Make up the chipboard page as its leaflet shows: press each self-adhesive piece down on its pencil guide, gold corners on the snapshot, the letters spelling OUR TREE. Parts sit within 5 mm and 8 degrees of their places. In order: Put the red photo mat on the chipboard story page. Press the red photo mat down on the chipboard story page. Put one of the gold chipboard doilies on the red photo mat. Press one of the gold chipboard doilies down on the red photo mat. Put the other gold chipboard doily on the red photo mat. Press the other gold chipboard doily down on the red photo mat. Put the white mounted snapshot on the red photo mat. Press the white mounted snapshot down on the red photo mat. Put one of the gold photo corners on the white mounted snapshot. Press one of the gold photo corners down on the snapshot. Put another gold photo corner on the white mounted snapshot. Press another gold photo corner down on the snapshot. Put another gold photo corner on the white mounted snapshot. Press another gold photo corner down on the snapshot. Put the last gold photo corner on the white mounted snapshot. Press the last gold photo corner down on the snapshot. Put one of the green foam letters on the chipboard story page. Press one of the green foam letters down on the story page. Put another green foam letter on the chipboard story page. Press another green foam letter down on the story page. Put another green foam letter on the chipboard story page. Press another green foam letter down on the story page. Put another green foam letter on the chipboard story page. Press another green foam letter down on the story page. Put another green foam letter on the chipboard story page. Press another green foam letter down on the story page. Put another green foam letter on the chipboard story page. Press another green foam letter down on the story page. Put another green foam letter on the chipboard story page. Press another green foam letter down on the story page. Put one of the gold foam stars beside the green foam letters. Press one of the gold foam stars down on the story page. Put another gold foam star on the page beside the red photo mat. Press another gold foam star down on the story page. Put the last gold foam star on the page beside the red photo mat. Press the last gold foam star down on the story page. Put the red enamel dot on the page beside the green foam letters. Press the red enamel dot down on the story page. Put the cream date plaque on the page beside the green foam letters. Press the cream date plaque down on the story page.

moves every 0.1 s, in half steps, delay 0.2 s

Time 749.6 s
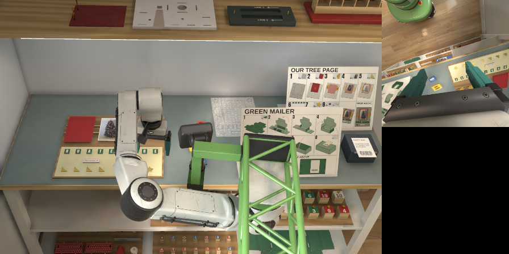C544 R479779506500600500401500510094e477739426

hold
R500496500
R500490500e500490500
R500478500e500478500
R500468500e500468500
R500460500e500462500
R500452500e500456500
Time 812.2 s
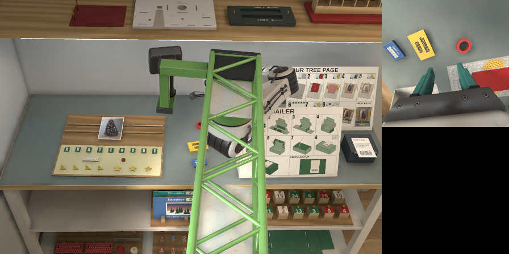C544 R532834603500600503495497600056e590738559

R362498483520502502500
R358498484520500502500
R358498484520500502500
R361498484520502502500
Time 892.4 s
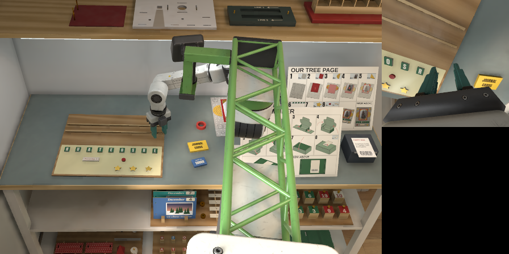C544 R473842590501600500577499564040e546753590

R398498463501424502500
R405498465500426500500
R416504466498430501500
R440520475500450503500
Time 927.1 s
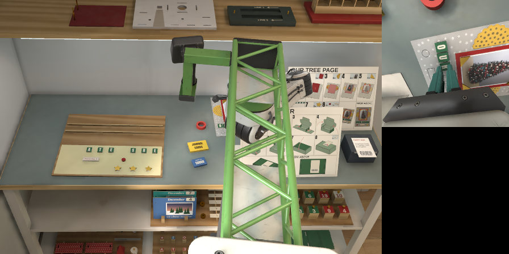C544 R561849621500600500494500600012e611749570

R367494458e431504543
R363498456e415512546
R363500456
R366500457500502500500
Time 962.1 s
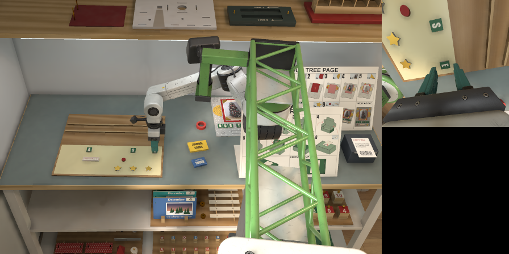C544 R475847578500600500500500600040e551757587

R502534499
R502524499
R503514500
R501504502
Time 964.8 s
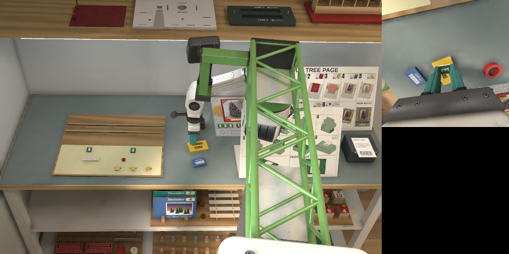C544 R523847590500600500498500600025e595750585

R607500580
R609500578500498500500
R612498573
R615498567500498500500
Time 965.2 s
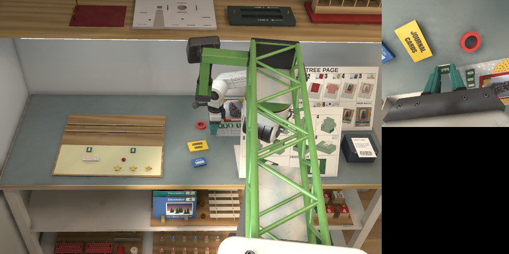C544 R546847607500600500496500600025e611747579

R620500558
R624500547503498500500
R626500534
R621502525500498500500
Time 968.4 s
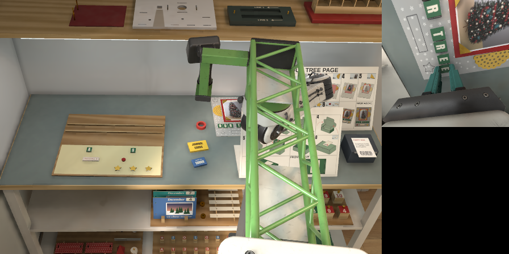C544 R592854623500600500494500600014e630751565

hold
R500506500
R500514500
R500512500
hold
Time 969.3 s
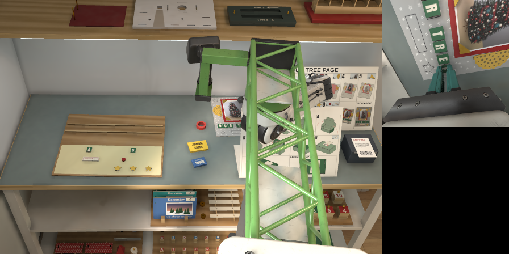C544 R592854623500600499494501600012e630751565

R398468476500530500500
R370486464500538500500e456494538
R365494455500540500500
R362496446500540500500
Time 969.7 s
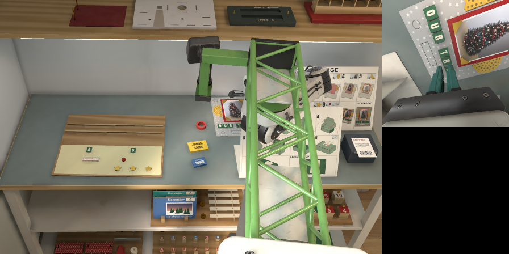C544 R573846619500600500513500599018e625746570

R366498441500542500500
R371498434500542500500
R375498427500540500500
R377498423500540500500
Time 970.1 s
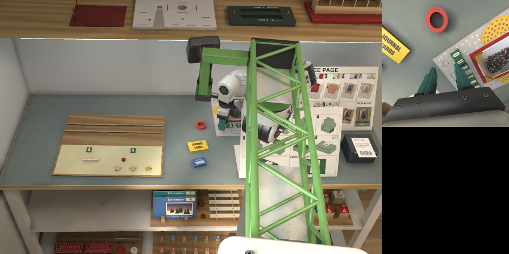C544 R545846607500600500541500591043e611747579

R379500419500540500500
R381500415498538501500
R382500414498538501500
R384500413500538500500
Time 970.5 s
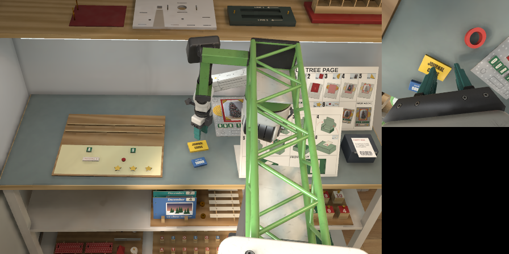C544 R519846591500600500564500576043e593751586

R387500410500538500500
R388500409500538500500
R388500409500538500500
R388502409500536500500
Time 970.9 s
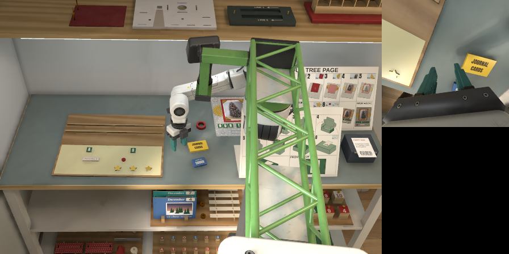C544 R495846572500600500583500556043e570757588

R395502411500534500500
R416506429500528500500
R443510451500520500500
R472508476
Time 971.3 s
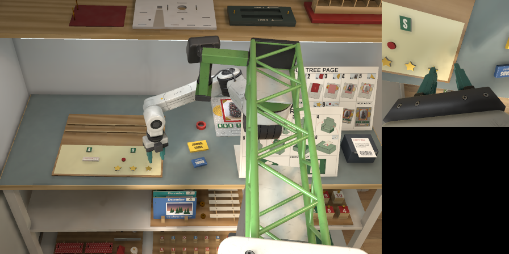C544 R473847555501600500594500535043e546763583

hold
hold
hold
R500500500
hold
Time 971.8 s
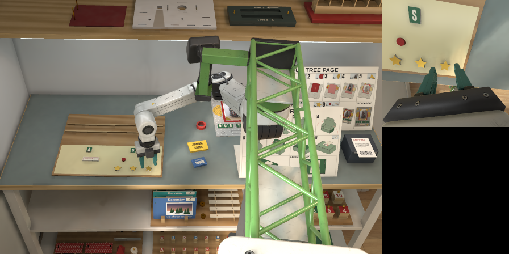C544 R470848552500600500595500531043e542765582

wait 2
R502516499
R502530499
R502532499
R502522499
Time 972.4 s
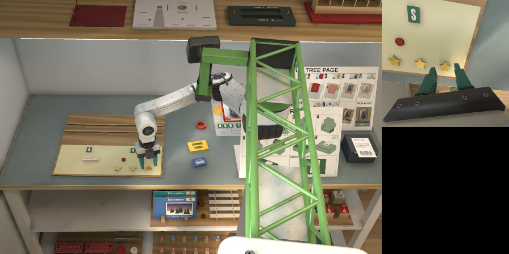C544 R470851552500600500595500531043e542767581

R500512500
R500504500
hold
R500500500500500500479
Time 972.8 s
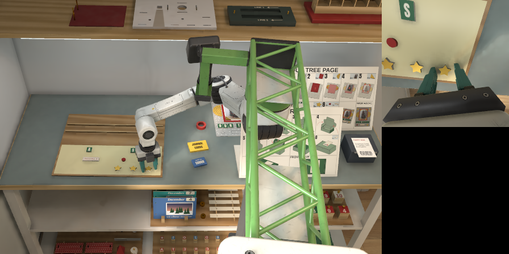C544 R470854551500600500595500531043e542768580

R500500500
hold
hold
hold
hold
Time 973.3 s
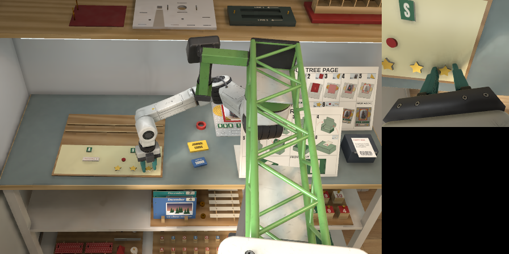C544 R470854551500600500595500531029e542768580

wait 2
R500480500
R507460499
R545454501
R586464503
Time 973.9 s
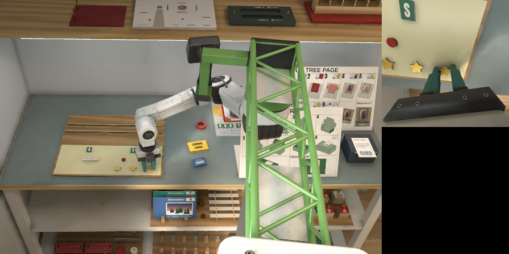C544 R470852551500600500595500531028e543766581

R617476514500498500500
R628484527
R630490545500498500500
R626492561500496500500
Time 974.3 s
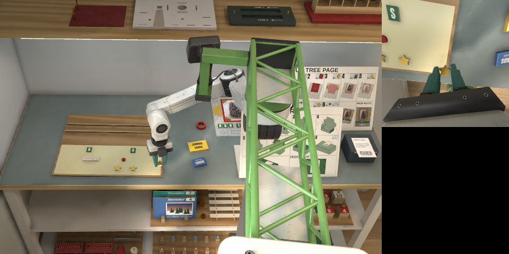C544 R489845553500600500595500532028e564761587

R619494575
R611494584499498498500
R603496593499498498500
R595498603
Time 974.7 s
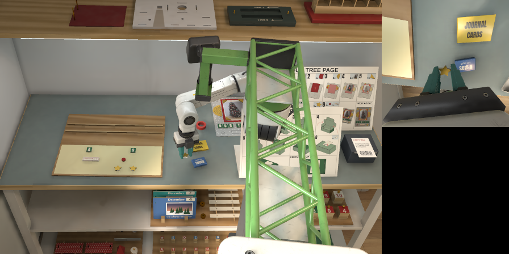C544 R515844566500600500594500534028e592753586

R589498608500498500500
R583498610
R576500614502498499500
R569500612
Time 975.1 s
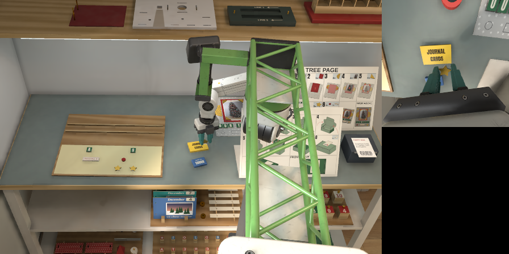C544 R535843588500600499594500535028e609746580

R554500591501498502500
R538498563501498502500
R519500531
hold
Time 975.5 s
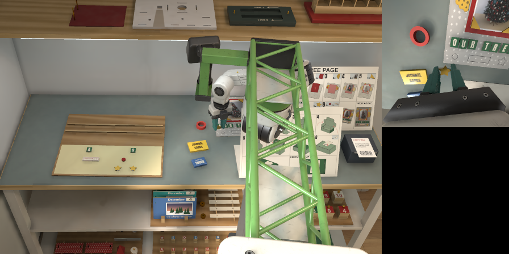C544 R548843608500600500593500536028e614746577

hold
hold
hold
hold
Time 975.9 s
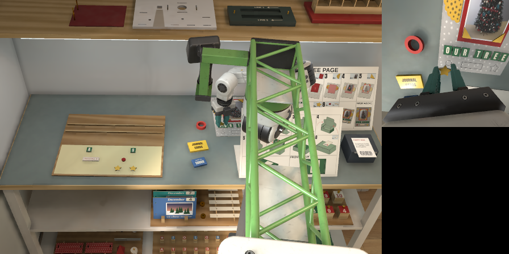C544 R550843611500600500593500537028e614746577

B500499500
B503491500
B507478500
B510469500
B510469500
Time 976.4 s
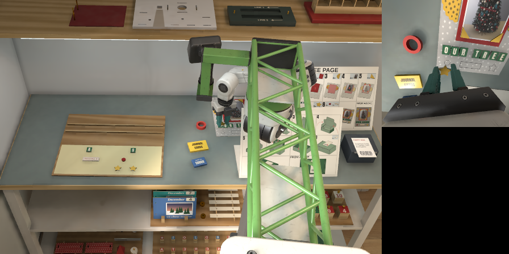C544 R554843612500600500593500537028e619746578

B507480501
hold
hold
hold
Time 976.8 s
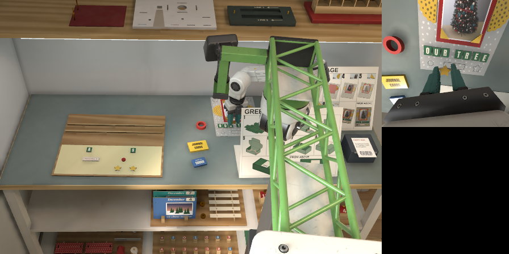C544 R563843614500600500593500537028e628746581

hold
hold
R500498500
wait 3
R531504500
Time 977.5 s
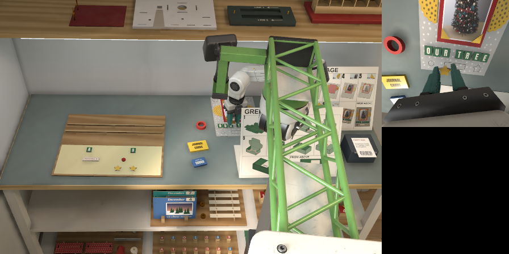C544 R563843614500600500593500537028e628745581

R567508498
R604514498
R617518498
R598524498
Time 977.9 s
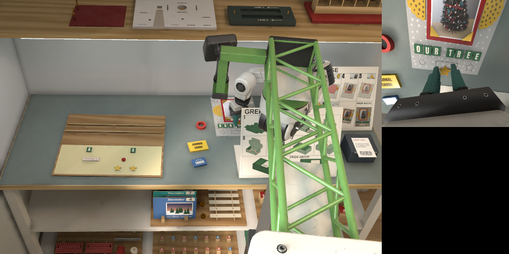C544 R575845614500600500593500537028e636745575

R561526498
R527520498
hold
hold
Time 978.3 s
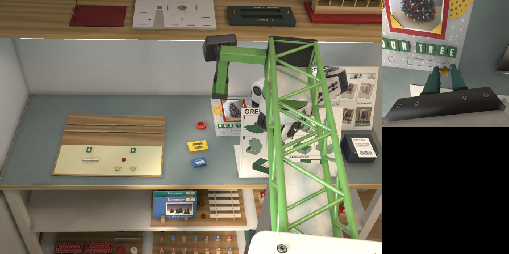C544 R590850613500600500593500537028e643747568

R500498500
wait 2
R500512500
R500526500
R500528500
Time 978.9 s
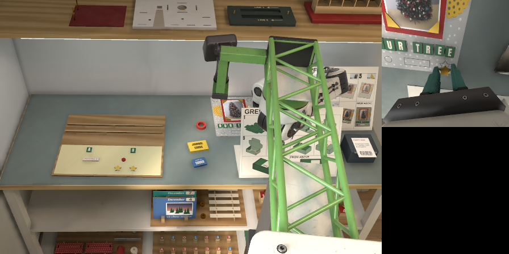C544 R590850613500600500593500537028e643747568

R500520500500498500510
R500512500500498500506
hold
hold
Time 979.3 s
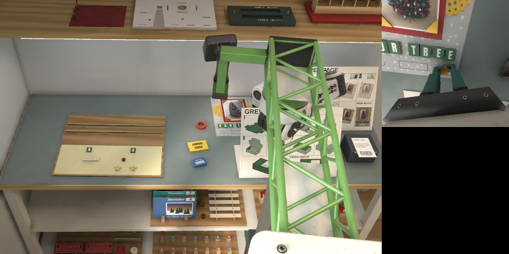C544 R590855613500600500593500537028e642751569

hold
hold
hold
hold
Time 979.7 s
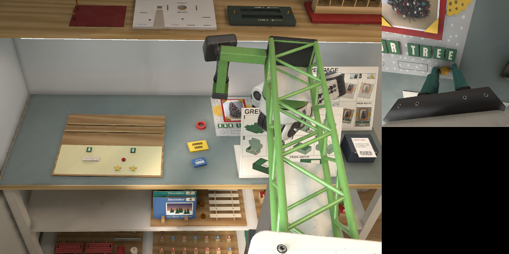C544 R590855613500600500593500537034e642751569

hold
R500492500
R500486500500500500479
R500488500
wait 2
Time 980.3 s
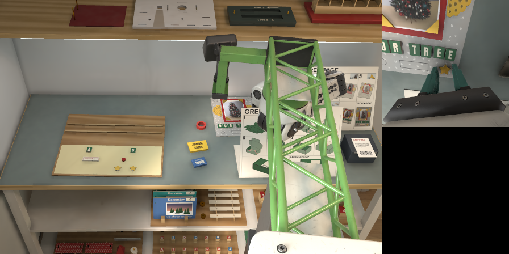C544 R590853613500600500593500537031e643749569

hold
hold
hold
R499508498
R499514498
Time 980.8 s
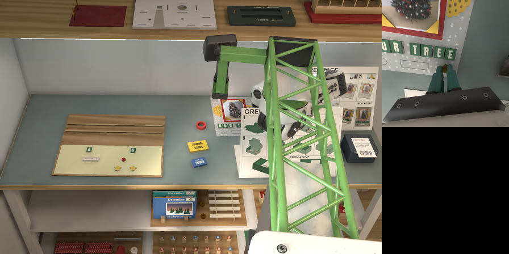C544 R590853613500600500593500537013e643749569

R500512500
hold
hold
R498480501
R490456506500498500530
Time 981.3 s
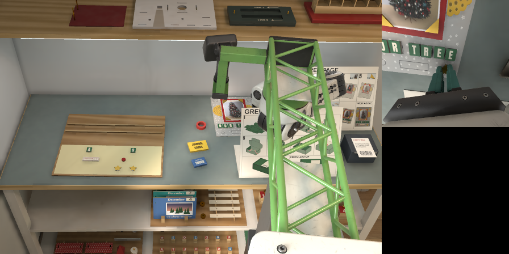C544 R590855613500600500593500537013e642750569

R455452528500492500500
R417468547500484500500
R390486559500480500500
R382496561500476500500
